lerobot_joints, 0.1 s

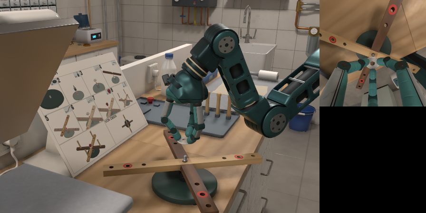R joints -75 50 100 -15 -111 -168, 240 487 145, 0 1 -100, -61 -79 0, 23, tips 0 -18 151, 17 10 151, -18 10 152. Torso joints 583. Base. Camera -286 1013 481, 72 -61 -33, -64 -77 1
{"j1.pos": -74.9, "j2.pos": 50.1, "j3.pos": 100.0, "j4.pos": -15.3, "j5.pos": -111.4, "j6.pos": -167.8, "grip.pos": 15, "thumb_x.pos": 0.0, "thumb_y.pos": -18.3, "thumb_z.pos": 151.5, "index_x.pos": 17.5, "index_y.pos": 10.1, "index_z.pos": 151.5, "middle_x.pos": -17.8, "middle_y.pos": 10.3, "middle_z.pos": 151.9, "t1.pos": 583.5, "forward.pos": 0.0, "left.pos": 0.0, "turn_left.pos": 0.0}

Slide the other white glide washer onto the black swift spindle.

{"j1.pos": -74.7, "j2.pos": 49.0, "j3.pos": 100.3, "j4.pos": -15.2, "j5.pos": -110.5, "j6.pos": -167.5, "grip.pos": 5, "thumb_x.pos": 0.0, "thumb_y.pos": -12.1, "thumb_z.pos": 148.6, "index_x.pos": 8.5, "index_y.pos": 5.1, "index_z.pos": 146.8, "middle_x.pos": -8.0, "middle_y.pos": 4.4, "middle_z.pos": 146.9, "t1.pos": 583.4, "forward.pos": 0.1, "left.pos": 0.0, "turn_left.pos": 0.0}
